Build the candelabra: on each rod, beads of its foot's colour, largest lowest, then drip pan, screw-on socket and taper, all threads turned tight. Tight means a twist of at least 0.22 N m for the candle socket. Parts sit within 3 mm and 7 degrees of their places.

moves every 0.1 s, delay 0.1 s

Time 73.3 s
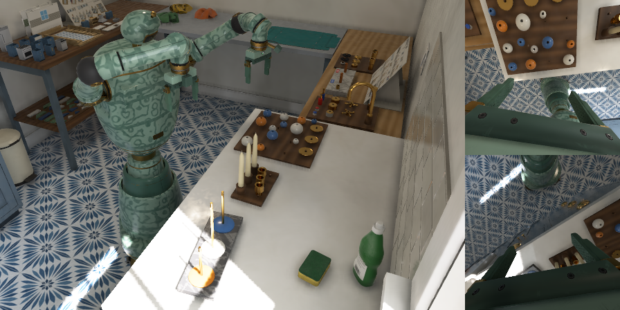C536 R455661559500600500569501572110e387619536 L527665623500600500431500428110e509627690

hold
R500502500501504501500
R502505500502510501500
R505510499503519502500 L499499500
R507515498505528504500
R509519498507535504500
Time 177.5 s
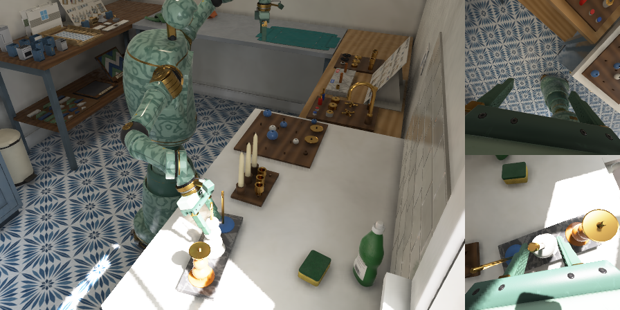C536 R487700446546587480459500409055e419667514 L538656729501600500501500400110e477617763

R500500500
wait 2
R492492503
R484485507
R479478515
R480475524500499500489
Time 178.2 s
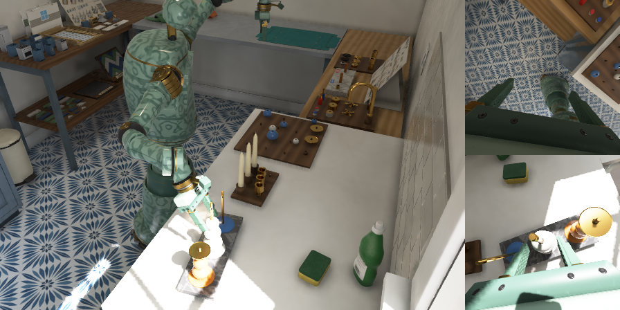C536 R482696448546586479459500409055e413667516 L538656729501600500501500400110e477617763

R493481536500498501500e477505509
R508489545501497501500e484507507
R517494549501496501500e488506506
R519496550501496501500e492504504
R520496551501496500500e495504503
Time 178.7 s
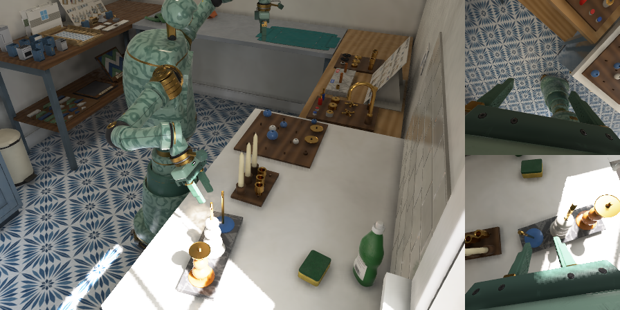C536 R483688470546587481463499407044e404669519 L538656729501600500501500400110e477617763

R520495551501496500500e499503501
R519495550501496501500e502500499
R520496550501496501500e507501497
R520496550501496500500
R520495550501496500500
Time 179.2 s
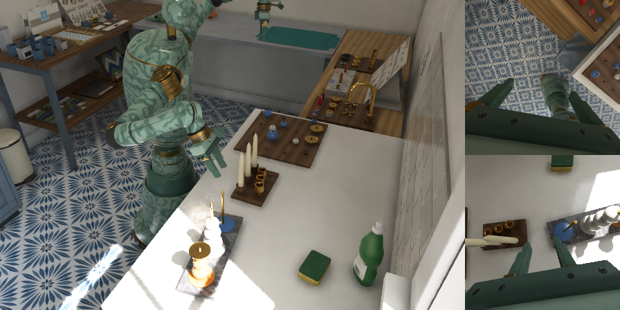C536 R494685497546588484469499405044e405670519 L538656729501600500501500400110e477617763

R519496550501496501500
R520496551501496501500e522494491
R520495551501496501500e527493491
R520495550501497500500e529491491
R519495550501496500500e533487492
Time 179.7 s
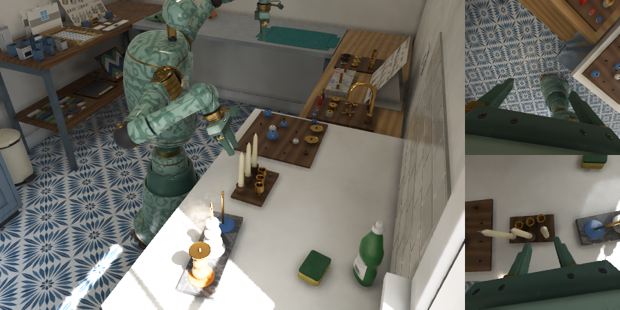C536 R504683524545588487475499403044e417665514 L539656729501600500501500400110e477617763

R518496550501496501500
R520495550501496501500
R520497550501496501500
R519498550501496500500
R518500549501496500500
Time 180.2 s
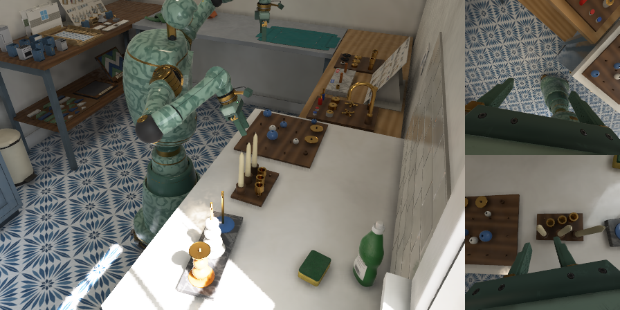C536 R515681551545589490482499402044e440655512 L538656729501600500501500400110e477617763

R518504549501496501500
R519509549501496501500
R518514548501496500500e547485516
R518518547501497500500
R517521545501497501500
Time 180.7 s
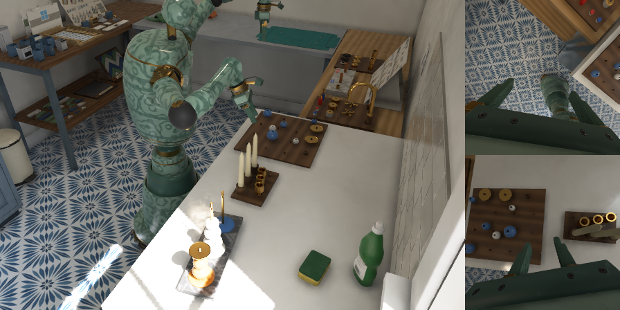C536 R525686578544589494488499401044e468646520 L538656729501600500501500400110e477617763

R516524544501496501500
R516526543501496500500
R517527542501496500500
R517528542501496500500
R516527542501497500500
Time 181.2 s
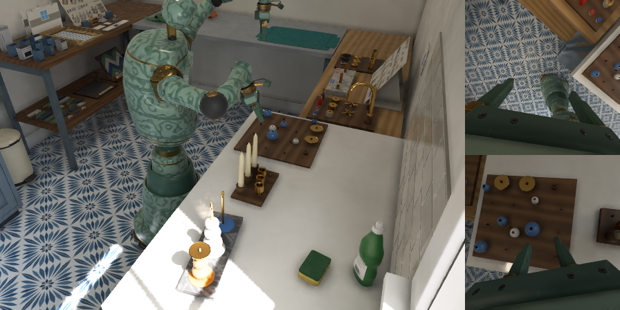C536 R534700601543590497494499400044e490649535 L538656729501600500501500400110e477617763

R515525539501497500500e529509532
R513523535500497500500
R510517526500497500500
R507511517
R504505509
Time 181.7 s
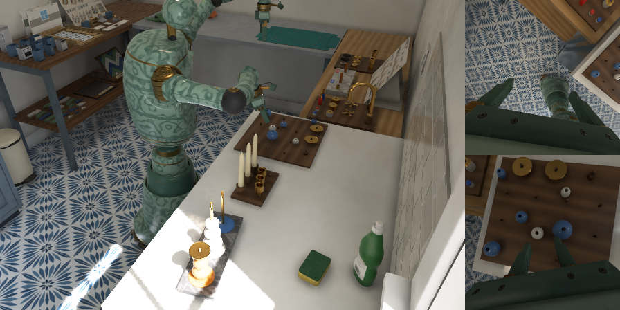C536 R540711620542591499499499400044e502653550 L538656729501600500501500400110e477617763

R501501502
hold
hold
R503507500
R507515500
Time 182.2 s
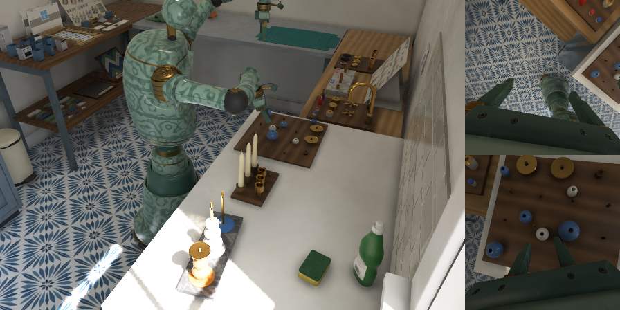C536 R541713621542591500500500400044e503654551 L538656729501600500501500400110e477617763

R509519500
R509520500
R509519500
R508517499
R506512500
